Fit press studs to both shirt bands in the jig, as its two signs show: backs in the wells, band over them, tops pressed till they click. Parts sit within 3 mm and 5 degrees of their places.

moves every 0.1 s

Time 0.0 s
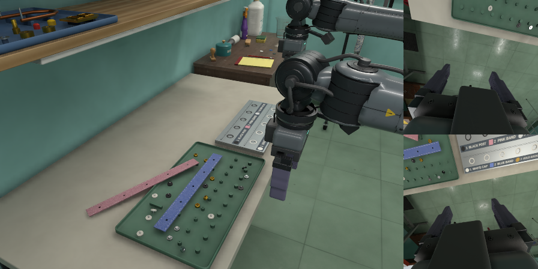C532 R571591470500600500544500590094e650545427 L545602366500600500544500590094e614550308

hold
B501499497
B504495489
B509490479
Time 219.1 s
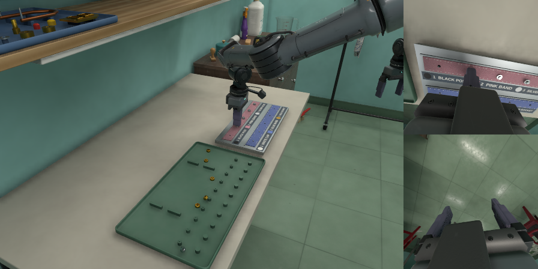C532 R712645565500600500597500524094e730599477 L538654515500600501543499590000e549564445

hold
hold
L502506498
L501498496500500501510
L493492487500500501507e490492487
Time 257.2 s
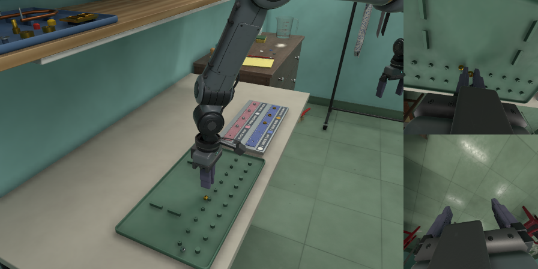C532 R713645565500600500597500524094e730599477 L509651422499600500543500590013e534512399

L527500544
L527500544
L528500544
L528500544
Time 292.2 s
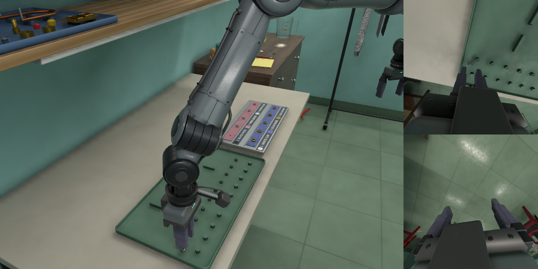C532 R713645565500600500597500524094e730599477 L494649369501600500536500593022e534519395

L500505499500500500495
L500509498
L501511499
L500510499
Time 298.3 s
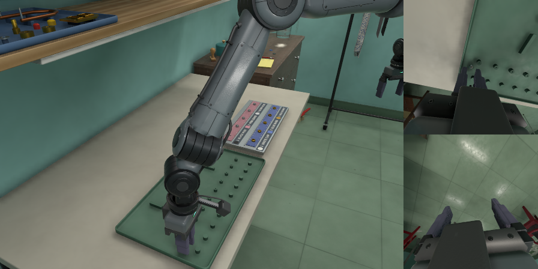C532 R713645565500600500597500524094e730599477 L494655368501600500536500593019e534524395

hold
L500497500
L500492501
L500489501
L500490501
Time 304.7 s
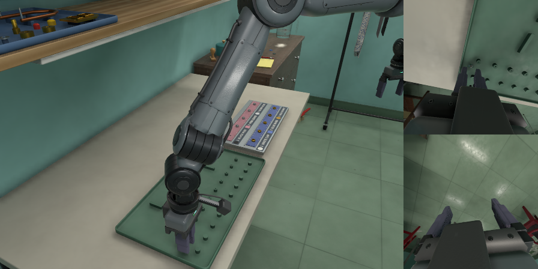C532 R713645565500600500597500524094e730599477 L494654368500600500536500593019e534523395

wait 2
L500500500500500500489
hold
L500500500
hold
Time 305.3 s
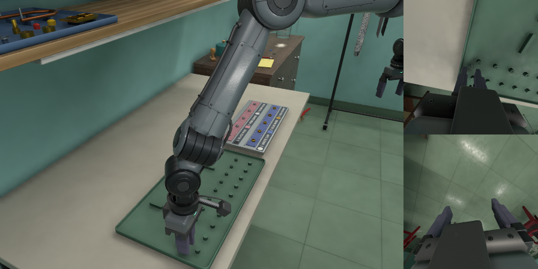C532 R713645565500600500597500524094e730599477 L494655368500600500536500593018e534524395

hold
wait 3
L500500500500500500513
hold
hold
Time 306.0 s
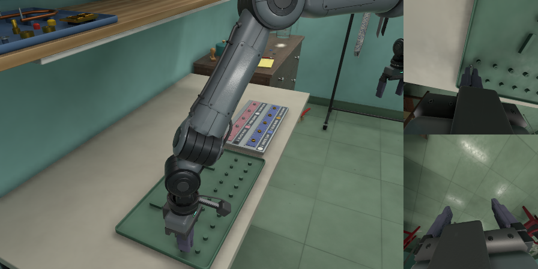C532 R713645565500600500597500524094e730599477 L494655368500600500536500593010e534524395

hold
hold
hold
L500497500
L500492501
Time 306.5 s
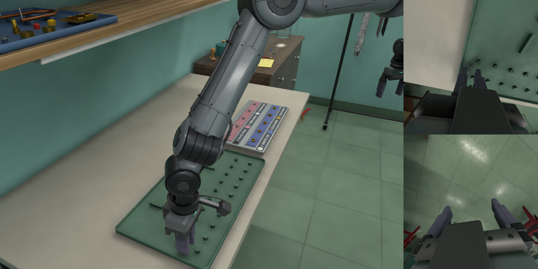C532 R713645565500600500597500524094e730599477 L494654368500600500536500593019e534523395

L500489501
L500490501
L500492500
L500494500
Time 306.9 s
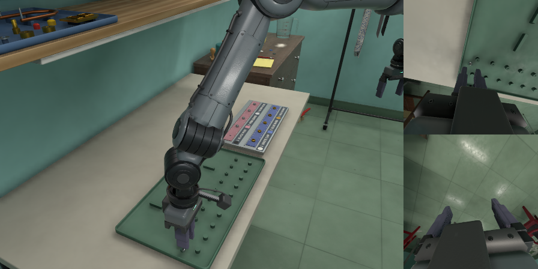C532 R713645565500600500597500524094e730599477 L494650369500600500536500593019e534519395

hold
hold
hold
L499499501500499500503
L498499501
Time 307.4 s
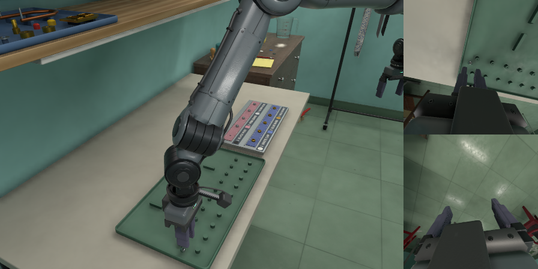C532 R713645565500600500597500524094e730599477 L494649369500600500535500594019e534518396

hold
hold
hold
hold
hold
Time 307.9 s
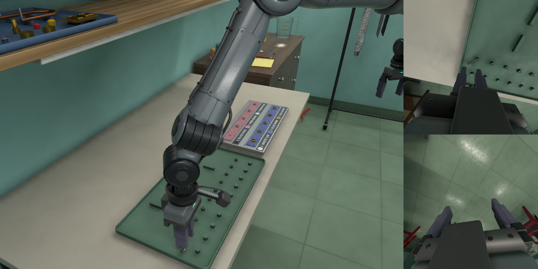C532 R713645565500600500597500524094e730599477 L494649369500600500535500594022e534518396

L501505499500501500497
L502510498
L502511498
L500509499
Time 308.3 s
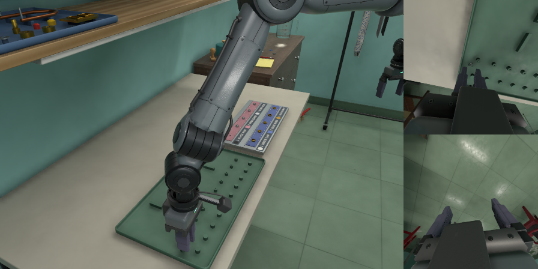C532 R713645565500600500597500524094e730599477 L494653368500600500536500593019e534522395

L499507499
L500505500
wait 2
L500500500500500500489
hold
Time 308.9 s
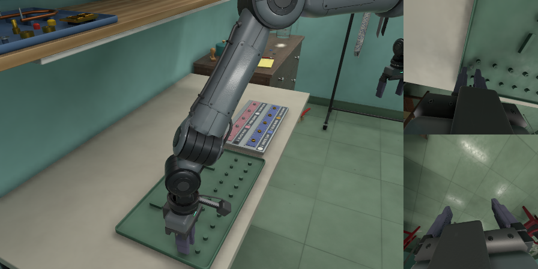C532 R713645565500600500597500524094e730599477 L494655368500600500536500593019e534524395

hold
hold
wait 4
L500500500500500500513
hold
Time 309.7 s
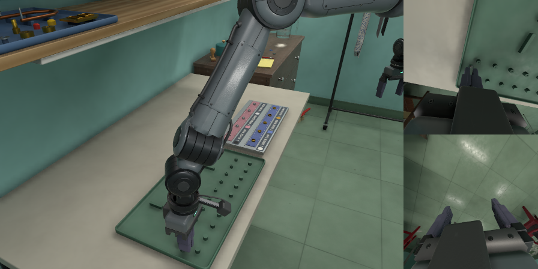C532 R713645565500600500597500524094e730599477 L494655368500600500536500593006e534524395

hold
hold
hold
hold
L500497500
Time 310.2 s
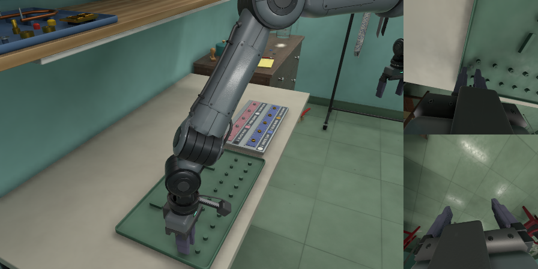C532 R713645565500600500597500524094e730599477 L494655368500600500536500593019e534524395

L500492501
L499489501
L500490501
L501492501
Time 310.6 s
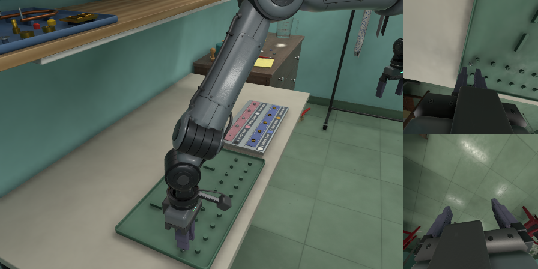C532 R713645565500600500597500524094e730599477 L494651369500600500536500593019e534520395

L500495500
L500497500
hold
hold
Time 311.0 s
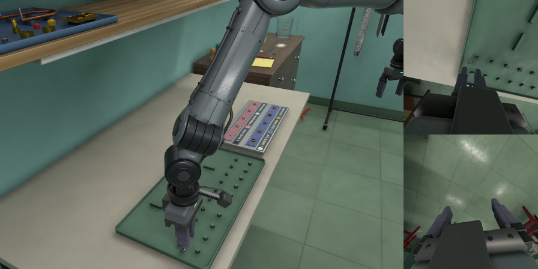C532 R713645565500600500597500524094e730599477 L494649369500600500536500593019e534518396

hold
L499500500500500500503
L498500501
L498500501500499500500
hold
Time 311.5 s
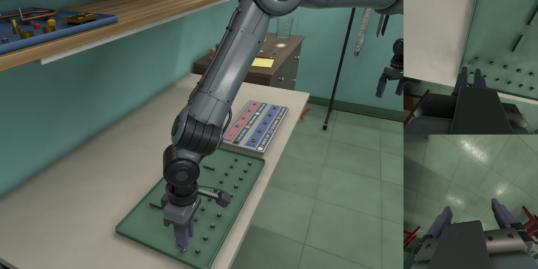C532 R713645565500600500597500524094e730599477 L494649369500600500535500594022e534518396

hold
hold
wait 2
L501505498500501500497
L502510497
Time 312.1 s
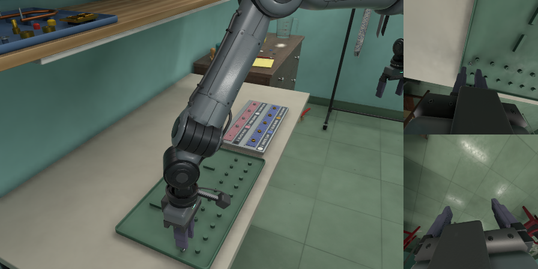C532 R713645565500600500597500524094e730599477 L494651369500600500536500593022e534519395

L502511498
L500509499
L499507500
L500505500
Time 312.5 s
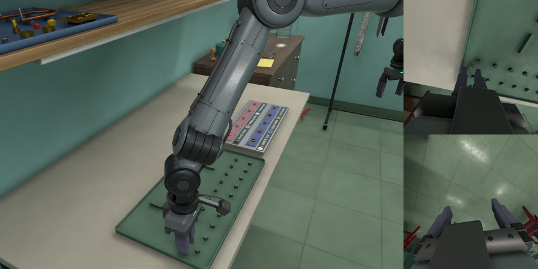C532 R713645565500600500597500524094e730599477 L494654368500600500536500593019e534523395

hold
hold
L500500500500500500489
hold
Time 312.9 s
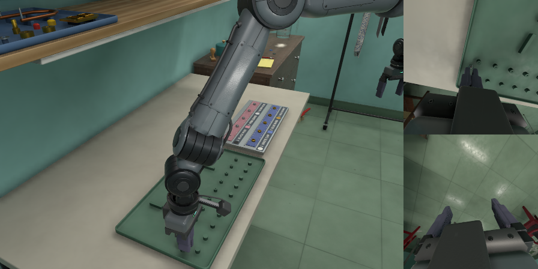C532 R713645565500600500597500524094e730599477 L494655368500600500536500593006e534524395

hold
hold
hold
hold
L500500500500500500513
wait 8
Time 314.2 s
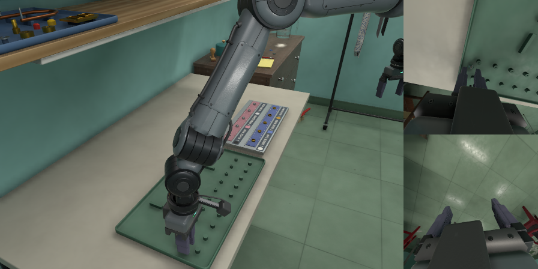C532 R713645565500600500597500524094e730599477 L494655368500600500536500593019e534524395

hold
L500497500
L500492501
L500489501
L500490501
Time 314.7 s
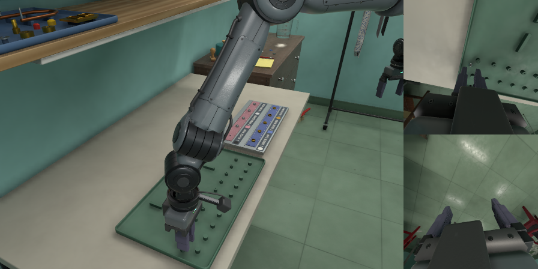C532 R713645565500600500597500524094e730599477 L494652369500600500536500593019e534521395

L500492501
L500495501
L500497500
hold
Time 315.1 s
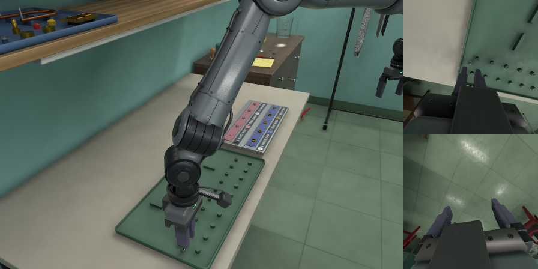C532 R713645565500600500597500524094e730599477 L494649369500600500536500593019e534518396

hold
hold
L500500500500500500503
hold
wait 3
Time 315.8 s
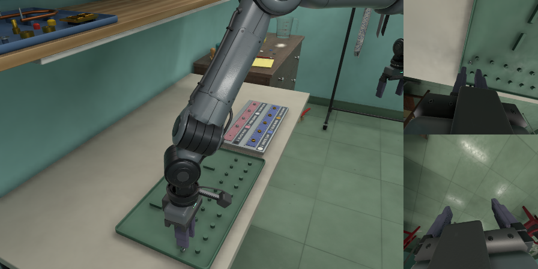C532 R713645565500600500597500524094e730599477 L494649369500600500536500593022e534518396

hold
hold
L499505499500500500497
L498510499
L499511499
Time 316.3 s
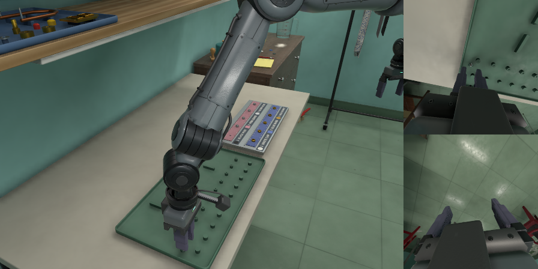C532 R713645565500600500597500524094e730599477 L494652368500600500536500593022e534521395

L500509499
L500507500
L500505500
hold
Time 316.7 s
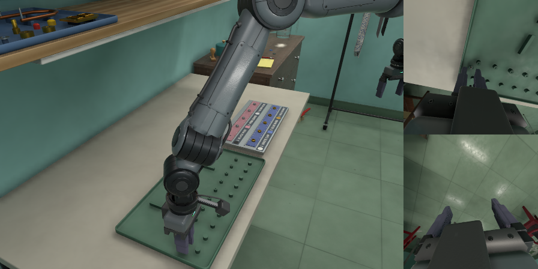C532 R713645565500600500597500524094e730599477 L494655368500600500536500593019e534524395

hold
L500500500500500500489
hold
hold
hold
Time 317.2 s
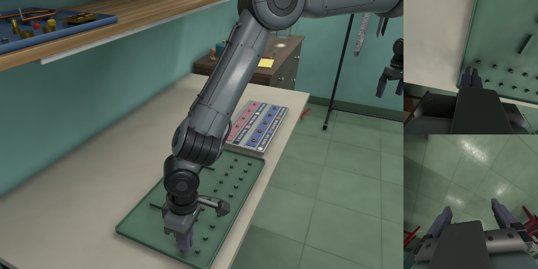C532 R713645565500600500597500524094e730599477 L494655368500600500536500593006e534524395

hold
hold
L500500500500500500513
hold
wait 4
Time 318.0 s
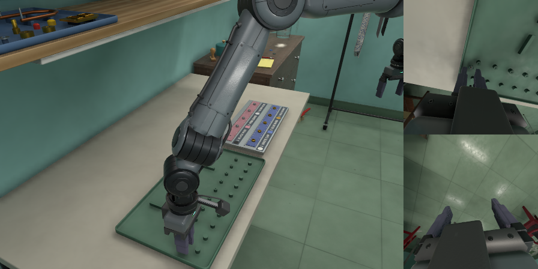C532 R713645565500600500597500524094e730599477 L494655368500600500536500593019e534524395

L500497500
L500492501
L500489501
L500490501
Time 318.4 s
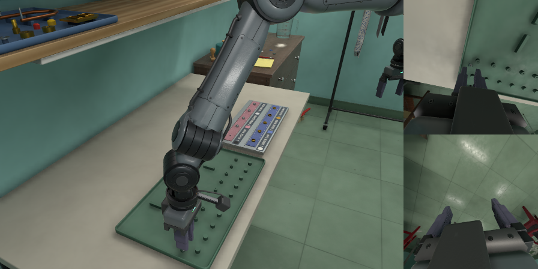C532 R713645565500600500597500524094e730599477 L494651369500600500536500593019e534521395

L500492501
L500495501
L500497500
hold
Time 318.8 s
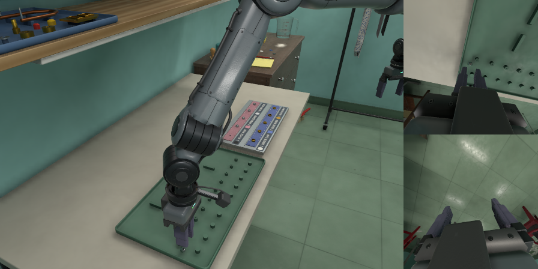C532 R713645565500600500597500524094e730599477 L494649369500600500536500593019e534519396

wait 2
L500501500500500500503
hold
L500500500500499500500
hold
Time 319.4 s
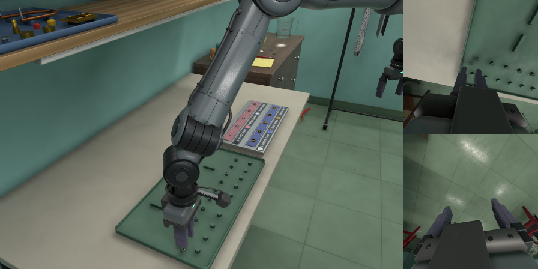C532 R713645565500600500597500524094e730599477 L494649369500600500535500593022e534519396

hold
hold
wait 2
L501505499500501500497
L502509498
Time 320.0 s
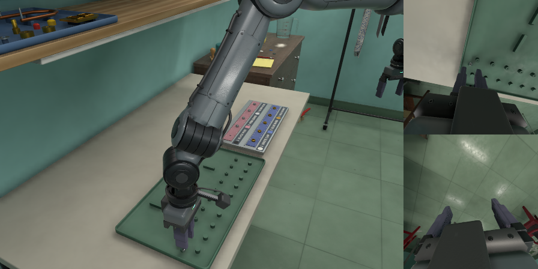C532 R713645565500600500597500524094e730599477 L494651369500600500536500593022e534519395

L502511498
L501510499
L500507500
L499504500
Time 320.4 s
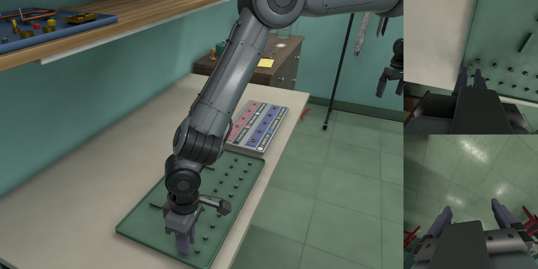C532 R713645565500600500597500524094e730599477 L494654368500600500536500593019e534523395

L499502500
hold
hold
L500500500500500500489
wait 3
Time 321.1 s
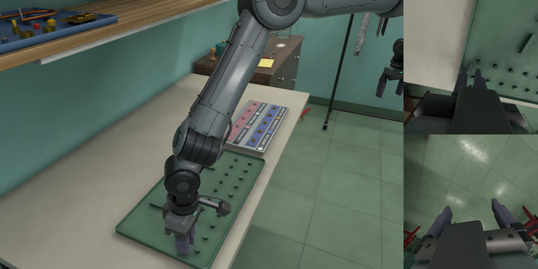C532 R713645565500600500597500524094e730599477 L494655368500600500536500593017e534524395

hold
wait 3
L500500500500500500513
hold
hold
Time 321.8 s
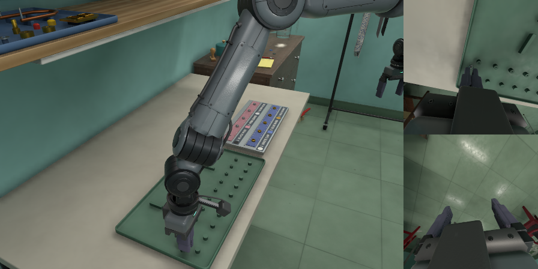C532 R713645565500600500597500524094e730599477 L494655368500600500536500593010e534524395

hold
hold
hold
L500497500
L501492501
